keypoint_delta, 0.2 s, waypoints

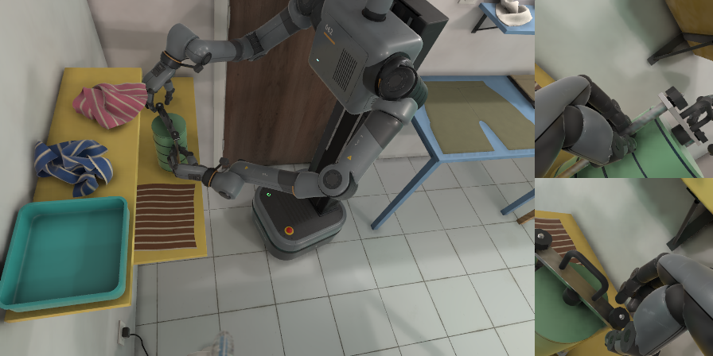R -246 793 803, -4 100 -3, -75 -5 -66, 34, tips 17 21 124, 26 72 125, 6 72 124, -13 40 66. L -181 879 689, -47 -1 88, 88 0 47, 0, tips 17 -41 123, 24 -53 124, 6 -50 124, -13 -54 121. Base. Camera 1026, 11 82 56, 99 -14 0

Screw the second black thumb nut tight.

R499501501493501511513500483t500499500i500499500m500500500r500500499 L501499499500501500500500500t506476490i498519491m500498501r500505497 B500500500
